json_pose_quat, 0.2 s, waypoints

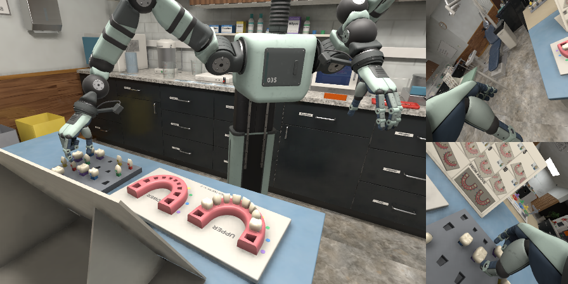R 240 -649 80, 0 0 -100, 76 -65 0, 26, tips 13 13 104, 12 66 105, 5 37 62, -8 34 55. L 471 45 230, 0 0 -100, -100 0 0, 81, tips 13 10 103, 18 -89 104, 3 -89 105, -11 -90 102. Base. Camera 933 -408 395, -90 19 -39, 20 98 2
{"right": {"position": [0.240, -0.649, 0.080], "rotation": [0.001, -0.907, -0.421, -0.002], "gripper": 0.026, "thumb": [0.013, 0.013, 0.104], "index": [0.012, 0.066, 0.105], "middle": [0.005, 0.037, 0.062], "ring": [-0.008, 0.034, 0.055]}, "left": {"position": [0.471, 0.045, 0.230], "rotation": [0.000, -0.707, 0.707, 0.001], "gripper": 0.081, "thumb": [0.013, 0.010, 0.103], "index": [0.018, -0.089, 0.104], "middle": [0.003, -0.089, 0.105], "ring": [-0.011, -0.090, 0.102]}, "base": [0.000, 0.000, 0.000]}

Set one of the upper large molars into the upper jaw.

{"right": {"position": [0.241, -0.648, 0.076], "thumb": [0.013, 0.012, 0.104]}, "left": {"position": [0.472, 0.045, 0.230]}}
